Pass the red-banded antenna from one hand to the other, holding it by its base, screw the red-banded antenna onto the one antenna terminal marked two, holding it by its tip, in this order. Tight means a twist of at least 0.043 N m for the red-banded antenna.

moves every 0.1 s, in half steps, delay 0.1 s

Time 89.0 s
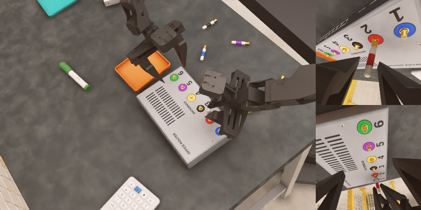C561 R475705380532586461575502566066 L493710352434574514485506401026

L489462491486410508500
L491470492485400505500
L494472494486398504500
L499472495491410504500
L502474497495430504500
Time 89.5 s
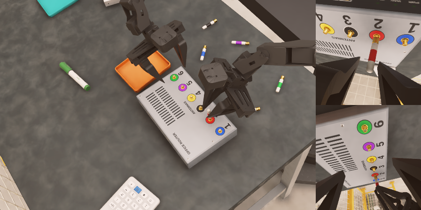C561 R475705380532586461575502566066 L492708351440573466550500413026

L501476494498454503500
hold
hold
hold
L495462501502498508475
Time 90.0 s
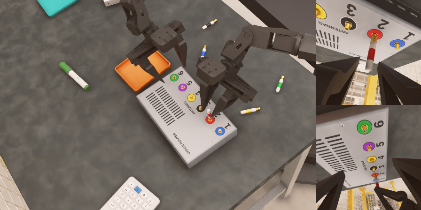C561 R475705380532586461575502566066 L493708350452572450570498429026

L495448501501502510500
L493446500501510510500
L492446498501524510500
L491446500504542509500
L491448500504558509500
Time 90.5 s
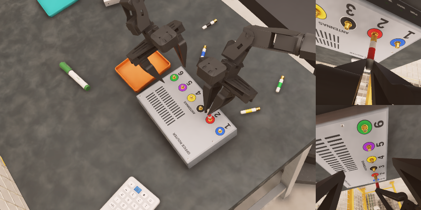C561 R475705380532586461575502566066 L493708350448572453565498424007

L490450501503576511500
L492450502503588511500
L494452503506594510500
L493452505506594510500
L493460505507588508500
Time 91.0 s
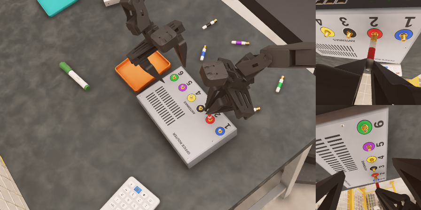C561 R475705380532586461575502566066 L492708351432572489514498401007

L493472505507580508500
L494478503509574505500
L495478504511576504500
L495476504511582504500
L495476504512590502500
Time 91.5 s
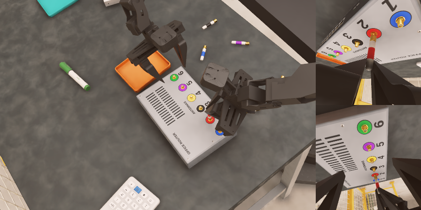C561 R475705380532586461575502566066 L492708353438572530453497412007

L496476502511590504500
L497476501510584503500
L498478499507574504500
L498478496502558504500
L499480495501540505500
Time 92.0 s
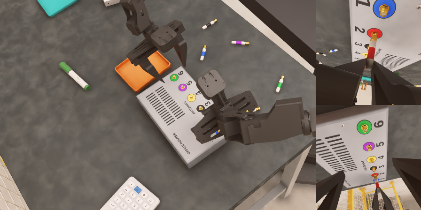C561 R475705380532586461575502566066 L493707354467570563411500454008

L497480494500522504500
L497480494500510504500
L495480493
hold
hold
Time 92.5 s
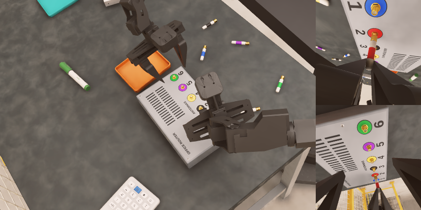C561 R475705380532586461575502566066 L493707354476570567406500467008

L495468501501500505500
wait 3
L495474497501500505518
L492476493502496504500
L491464495501484505500
L490450497503466506500
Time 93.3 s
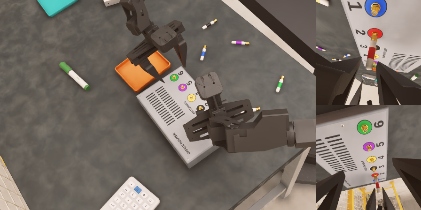C561 R475705380532586461575502566066 L493707354476570567406500467026

L489440499502438508500
L487426502502414513500
L490438506500400512500
L495452504500396509500
L495460501498402508500
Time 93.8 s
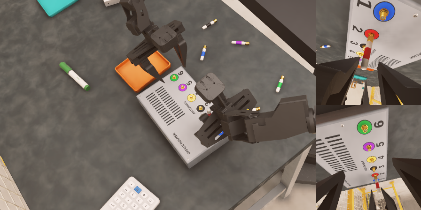C561 R475705380532586461575502566066 L492707353448571547435503424026

L492464498495412509500
L491468495492422509500
L490470494490428510500
L490464494488420509500
L491462492486410508500
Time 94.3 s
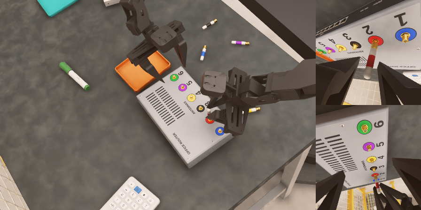C561 R475705380532586461575502566066 L493710352433574507496506400026

L491468492485400505500
L494472494486398504500
L497472494491410504500
L501476494494430503500
L501476494498454503500
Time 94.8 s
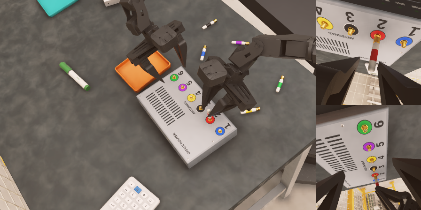C561 R475705380532586461575502566066 L492708351445572459559499419026

hold
hold
hold
L496462502502498508475
L495448501504502509500
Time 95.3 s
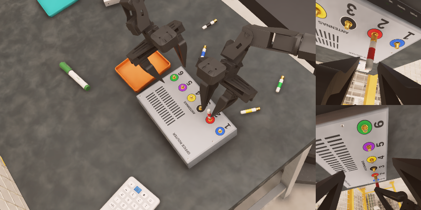C561 R475705380532586461575502566066 L493708350452572450570498429026

L493446500501512510500
L492446498501524510500
L491448500501542510500
L491448500503558511500
L490450501503576511500
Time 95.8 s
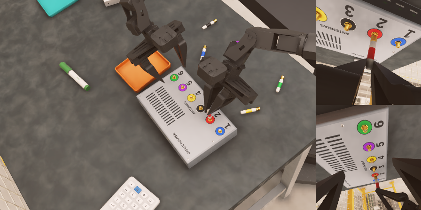C561 R475705380532586461575502566066 L493708350445572458559498419007

L492450502504588509500
L493452505504594509500
L494452506506594510500
L494462506506588510500
L493472505507580508500
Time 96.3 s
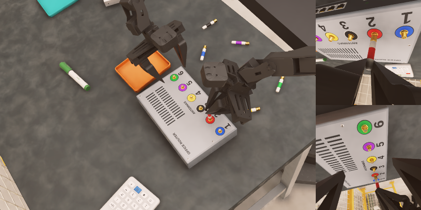C561 R475705380532586461575502566066 L492708352431572499499497400007

L493480505509574505500
L494480506511576504500
L495478504512582502500
L495478504512588502500
L496476502511590501500
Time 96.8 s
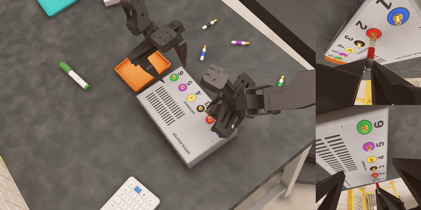C561 R475705380532586461575502566066 L492707353442572539442497419007

L497478501508584502500
L498478499505574503500
L498478496504558505500
L499480495502540504500
L497480494501522505500
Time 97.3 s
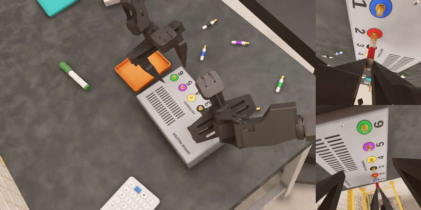C561 R475705380532586461575502566066 L493707354472570566408500460008

hold
hold
L495468501501498505500
hold
hold
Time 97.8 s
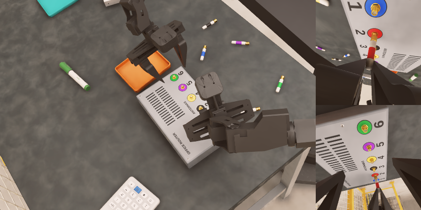C561 R475705380532586461575502566066 L493707354476570567406500466008

hold
L494474499501498505518
L493476496502496504500
L492464498501484505500
L491450500502464508500
L488436500501436510500
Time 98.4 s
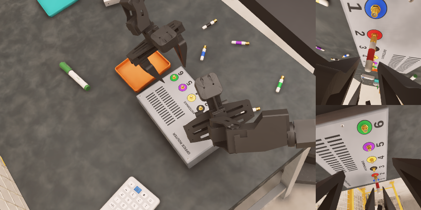C561 R475705380532586461575502566066 L494710354475570566408502462026

L487426502502414513500
L490438506501402510500
L494454503500400509500
L494460499498404508500
L493462496494414510500
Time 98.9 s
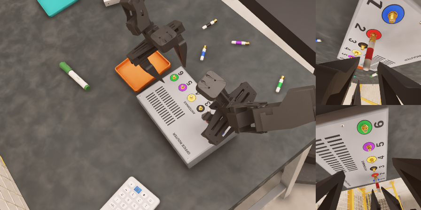C561 R475705380532586461575502566066 L493708353442572539448504414026

L491466495492424509500
L490470494490428510500
L488464493488420509500
L489462491486408508500
L491470492485400505500
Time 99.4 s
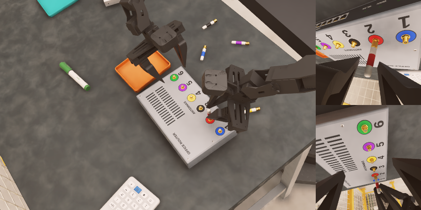C561 R475705380532586461575502566066 L493709352432573497509505401026

L495472493486398504500
L499472495491412504500
L503476495495430504500
L502476497498454503500
hold
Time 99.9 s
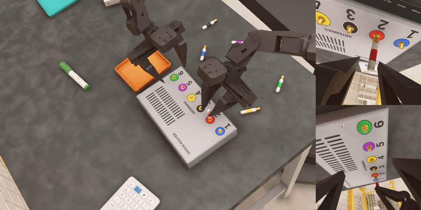C561 R475705380532586461575502566066 L493708351448572454565499424026

hold
hold
L494462499503498506475
L492448498504502509500
L493446496502510508500
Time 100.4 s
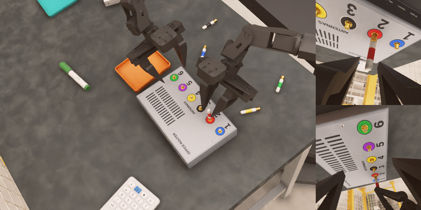C561 R475705380532586461575502566066 L493708350452572450571498429009

L493448496501524510500
L492448498501542510500
L491450500501560510500
L491450500501576510500
L490452501503588511500
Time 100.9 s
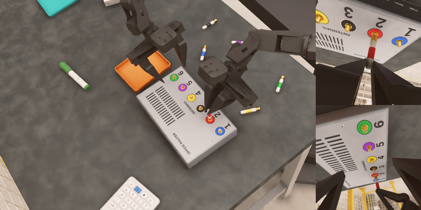C561 R475705380532586461575502566066 L493708351441572463551498414007

L491454504504594509500
L493454505506594510500
L493462505507588508500
L494474503508580507500
L494480503509574505500
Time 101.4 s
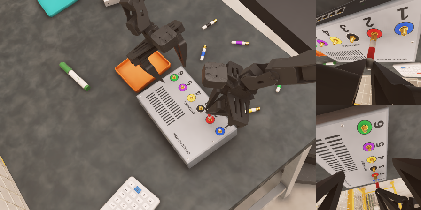C561 R475705380532586461575502566066 L492708352431572507486497401007

L494480503511576504500
L495480504511582504500
L495478504512590502500
L496478502511590501500
L497478501508584502500
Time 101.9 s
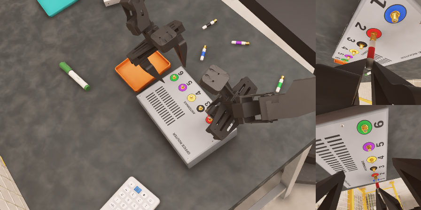C561 R475705380532586461575502566066 L493707354448571547432498427007

L498478499507574504500
L498480496504558505500
L499480495501542505500
hold
L497482494500510504500
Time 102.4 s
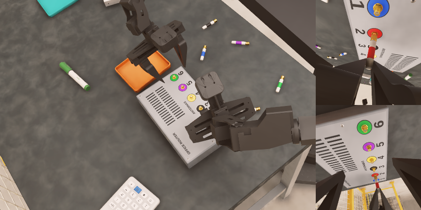C561 R475705380532586461575502566066 L493707354474570567407500464008

hold
hold
L495468501501500505500
hold
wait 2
L494474499501498505518
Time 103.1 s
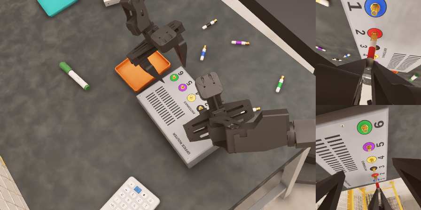C561 R475705380532586461575502566066 L494707354476570567406500467008

L491478495501496503500
L490466497501484505500
L491452500503466506500
L490446501502438508500
L486428504502414513500
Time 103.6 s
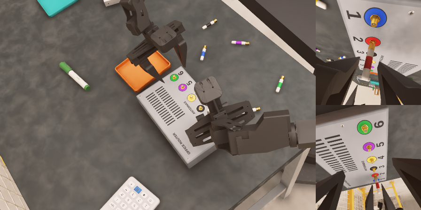C561 R475705380532586461575502566066 L493709353468571563412502452026

L490438506500400512500
L494452503500396509500
L496460500498402508500
L493464496495412509500
L490468494492424509500
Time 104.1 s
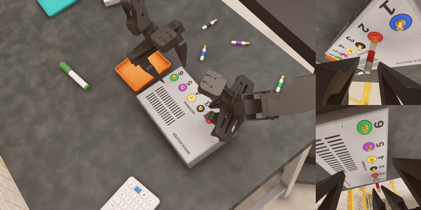C561 R475705380532586461575502566066 L493709353437573526467505406026

L490470494490428510500
L489466491488420509500
L489464491486408508500
L491470492485400505500
L494472494486398504500
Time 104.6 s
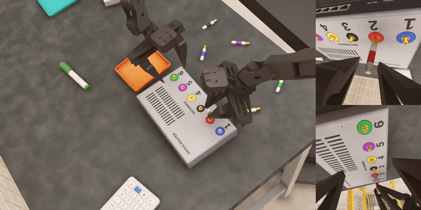C561 R475705380532586461575502566066 L492709351435573481530503405026

L498472496491412504500
L502474497495430504500
L502476497498454503500
hold
hold
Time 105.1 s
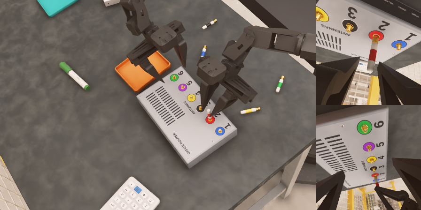C561 R475705380532586461575502566066 L493709351451572451569498428026

hold
L494460499502498508475
L493446496501500510500
L493444496501510510500
L490444497501524510500
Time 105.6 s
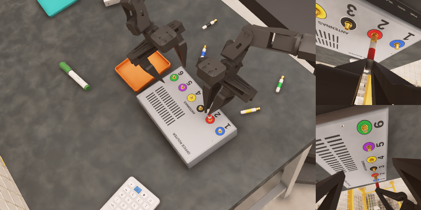C561 R475705380532586461575502566066 L493708350451572450570498428007

L490446497503542511500
L491446500503558511500
L491448500503576511500
L490448501503590511500
L492450502506594510500
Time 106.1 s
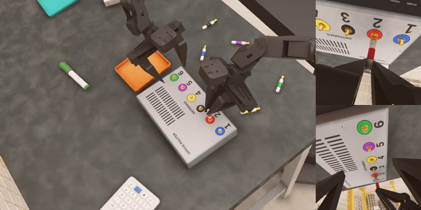C561 R475705380532586461575502566066 L493708351435572475534498406007

L494452503506594510500
L493460505507586508500
L493470505507580508500
L493478505508576507500
L493478505510578506500
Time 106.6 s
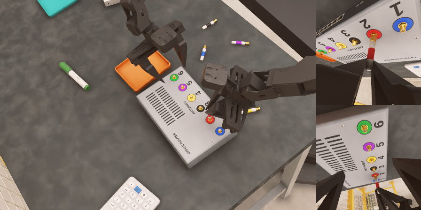C561 R475705380532586461575502566066 L492708352433572519469497405008

L495476504511584504500
L495476504511590504500
L496474502510592503500
L497476501507586504500
L498476499504574505500
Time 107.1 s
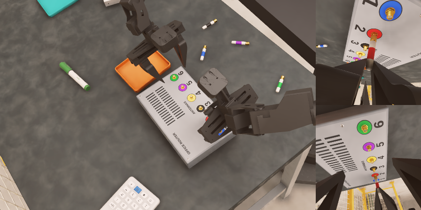C561 R475705380532586461575502566066 L493707354458570557419500441007

L499478495502558504500
L498478492501542505500
hold
hold
L500464491499504506518
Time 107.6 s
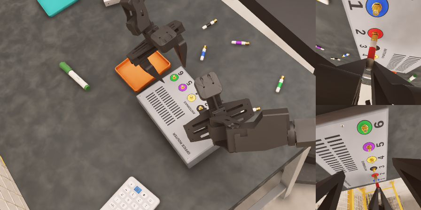C561 R475705380532586461575502566066 L493707355476570567406501466007

L502450492500498507500
L497446494500486507500
L487438499503468511500
L481434501502444513500
L484442504503424511500
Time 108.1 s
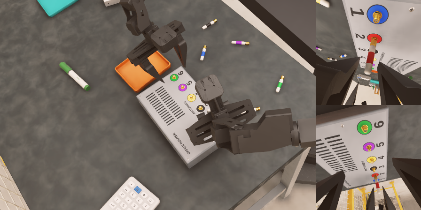C561 R475705380532586461575502566066 L493707353468570563412502453025

L488450505501404510500
L492454502500392509500
L493454500498398508500
L494450499496412511500
L492452498493428512500
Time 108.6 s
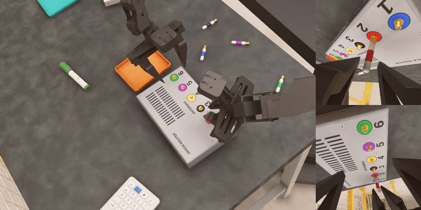C561 R475705380532586461575502566066 L493709353437573527465505406025

L490462494491440511500
L487470495490452510500
L489470496490472510500
L488474498
hold
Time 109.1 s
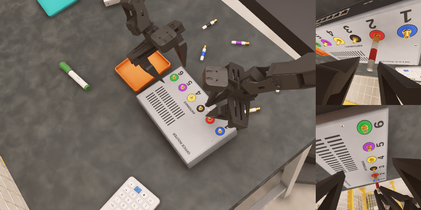C561 R475705380532586461575502566066 L492708352431572502498501400025

hold
L490478497500500504475
L491476495500502504500
L493464496500516507500
L494456499500534507500
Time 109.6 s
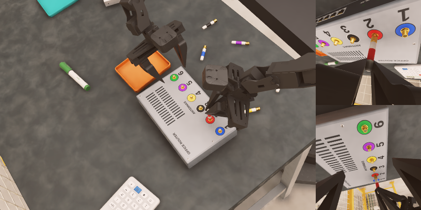C561 R475705380532586461575502566066 L492708352431572503496500400007

L495462501502552508500
L495474501504562505500
L495476501507574504500
L495476501510584503500
L495474501511590504500
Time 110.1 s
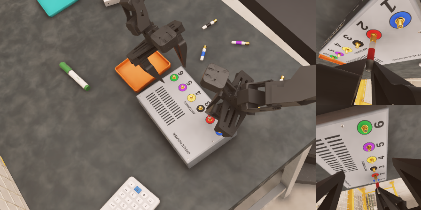C561 R475705380532586461575502566066 L493708353439572533449497414008

L496474500511590504500
L497474498509584505500
L498476496504576505500
L499478495501560505500
L498478492501544505500
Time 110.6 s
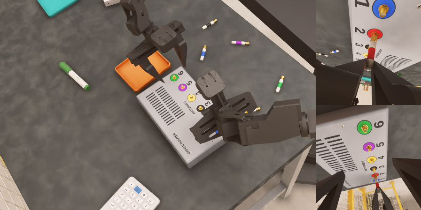C561 R475705380532586461575502566066 L493707355468570564411500455008

L497478489500528507500
hold
hold
L495468501501500505500
hold
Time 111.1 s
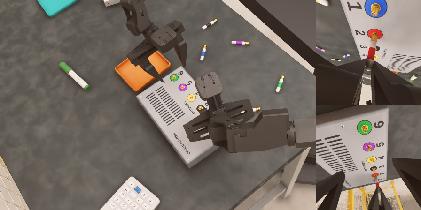C561 R475705380532586461575502566066 L493707355476570567406500466007

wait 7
L495468501501500505539
hold
hold
hold
hold
hold
hold
